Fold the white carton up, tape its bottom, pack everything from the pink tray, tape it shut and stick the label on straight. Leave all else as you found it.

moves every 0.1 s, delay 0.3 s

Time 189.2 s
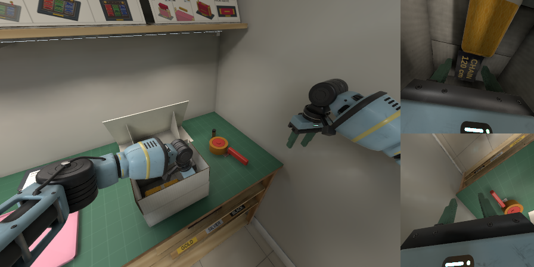C538 R595600354500600504401500488050e625564283 L488653348508600504453500588069e428577297

L500446500
L500446500
L500446500e497470503
L499446500e498469502
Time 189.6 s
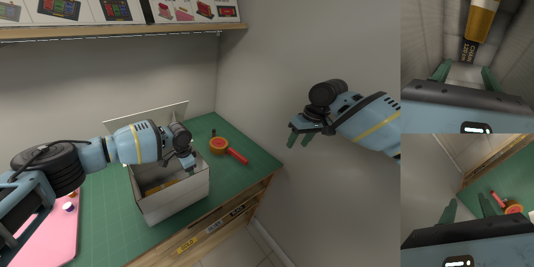C538 R595600354500600504401500488050e625564283 L488631348508600505453500588069e423566299

L490453498e491475499
L475464494e477482494
L460478492e464490490
L451492491e457496485
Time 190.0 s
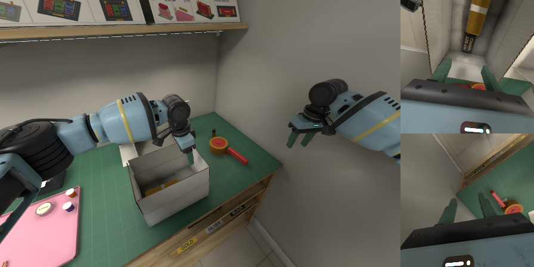C538 R595600354500600504401500488050e624564283 L488608348508600505453500588069e421554300

L448501489
L448500489
L447502489
L447503489
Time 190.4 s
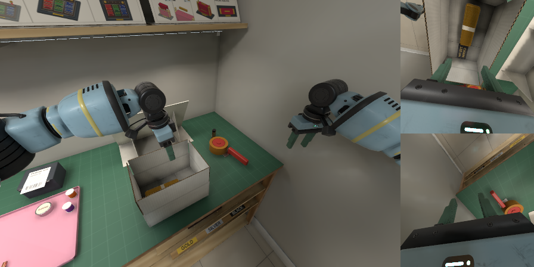C538 R595600354500600503401500488050e625565283 L470600344508600505453500588069e407548295

L447502489500499501500e465499472
L447502489e468498471
L447502490e470500470
L448504489e473502470
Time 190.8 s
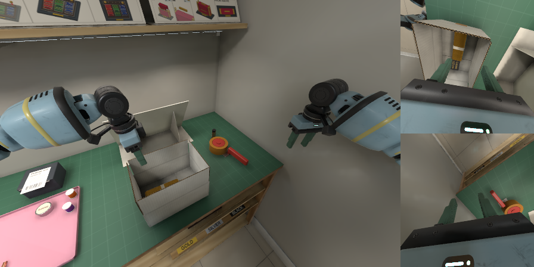C538 R595600354500600504401500488050e625564283 L449600339508600504453500588069e388550285

L448505489e475502469
L448508489
L449514490500499500500
L451517491
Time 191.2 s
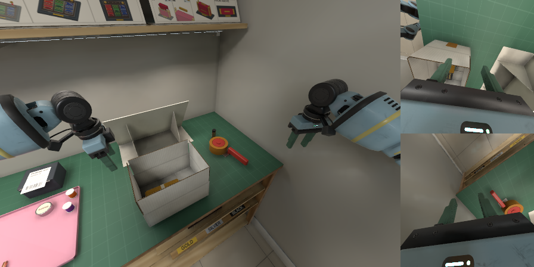C538 R595601354500600503401500488050e625565283 L426602334508600504452500588069e374550271

L452521490
L452524490
L453525490500499501500
L453525490e493502482
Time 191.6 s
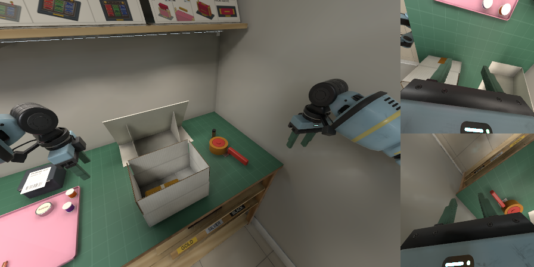C538 R595600354500600504401500488050e625564283 L401608329508600504451500587069e366552258

L453524491
L453524491
L453526490
L453525490
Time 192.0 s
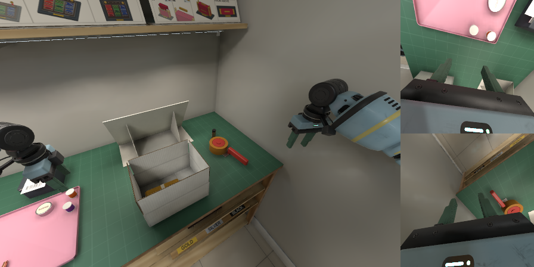C538 R595600354500600504401500488050e625564283 L382618325508600504451500587069e361555248

L454524490
L456523491
L464519493500499501500
L476513495
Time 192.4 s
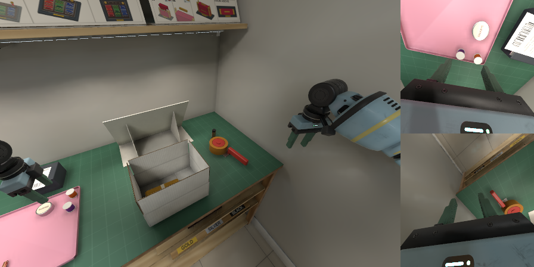C538 R595601354500600504401500488050e624564283 L359631320508600504451501587069e360557244

L486507497
hold
hold
hold
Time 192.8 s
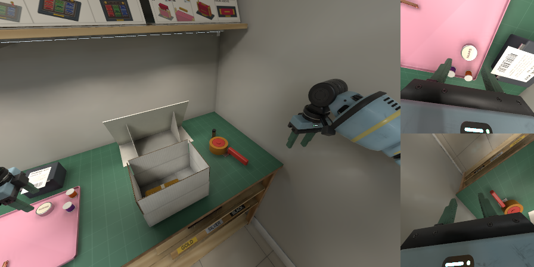C538 R595601354500600504401500488050e625564283 L345638317508600504450500587069e361560244

hold
L499508500
L499516500e502503505
L500526501e504506509
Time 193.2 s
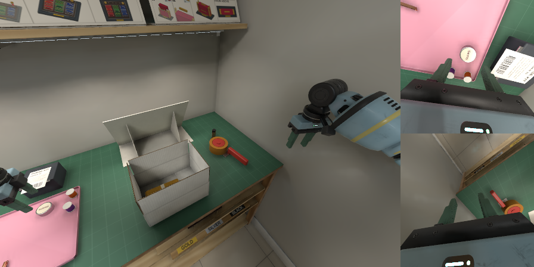C538 R595601354500600504401500488050e624564283 L344638317507600504450500587069e361561244

L500532502501499500500
L499531501
L499524500500500500500
L500516500
